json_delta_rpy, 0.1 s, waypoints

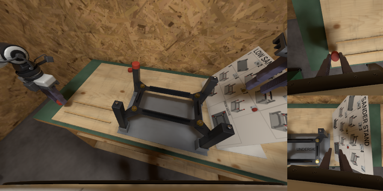R 367 -339 284, 23 -7 -97, -38 -92 -2, 27. L 471 431 71, 0 0 -100, -24 -97 0, 32. Base. Head 0 50. Camera 147 0 504, 64 0 -77, 0 -100 0

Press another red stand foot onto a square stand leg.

{"right": {"position": {"x": 0.1, "y": -0.1, "z": 0.3}, "rotation": {"roll": 0.0, "pitch": 0.1, "yaw": 0.0}, "grip": 0.22}, "left": {"position": {"x": -13.6, "y": -35.3, "z": 19.1}, "rotation": {"roll": 0.0, "pitch": 0.0, "yaw": -0.5}, "grip": 0.18}, "head": {"pan": 0.2, "tilt": -0.1}}
